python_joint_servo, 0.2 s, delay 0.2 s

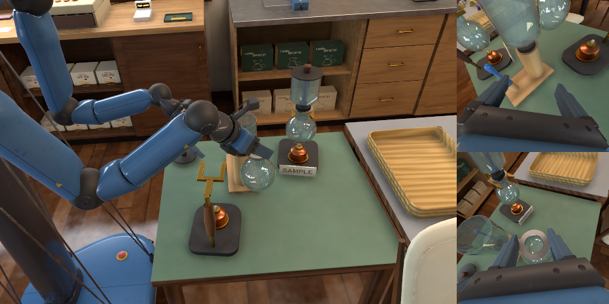R joints -7 20 105 17 -83 160, 651 -77 1004, 60 37 -71, 53 -85 0, 59. L joints -3 -10 115 26 -58 121, 522 107 887, 68 -41 -60, -70 -62 -36, 94. Torso joints 678. Base. Camera 552 -797 1583, 2 77 -63, 100 -6 -4
right.servo_j([-0.128, 0.344, 1.831, 0.296, -1.440, 2.790])
right.gripper.move(0.059)
left.servo_j([-0.059, -0.175, 2.002, 0.452, -1.011, 2.109])
left.gripper.move(0.094)
torso.move(0.678)
base.move(0.000, 0.000, 0.000)

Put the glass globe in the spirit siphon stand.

right.servo_j([-0.228, 0.158, 2.097, 0.259, -1.508, 2.850])
right.gripper.move(0.049)
left.servo_j([-0.060, -0.176, 2.002, 0.451, -1.011, 2.109])
